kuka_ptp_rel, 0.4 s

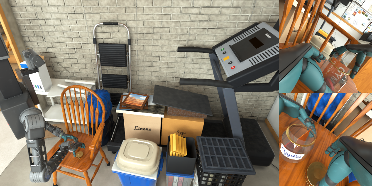R joints -21 28 -42 108 -11 -39 27, 265 -79 518, 0 0 -100, 87 50 0, 91, tips 15 -7 125, 21 100 126, 4 100 125, -13 101 122. L joints -9 27 -46 65 -23 48 97, 241 45 513, -21 -93 -30, -95 27 -16, 96, tips 15 12 123, 21 -103 125, 4 -106 125, -13 -107 122. Torso joints 252. Base. Camera 40 -1327 1931, 49 66 -57, 79 -61 -2

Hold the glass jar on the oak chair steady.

R: PTP_REL {A1 0.09, A2 -0.39, A3 0.03, A4 -1.58, A5 -0.34, A6 1.24, A7 0.17}
R: GRIP(91.9)
L: PTP_REL {A1 0.09, A2 -0.97, A3 -0.31, A4 -0.31, A5 -0.18, A6 -0.59, A7 -0.37}
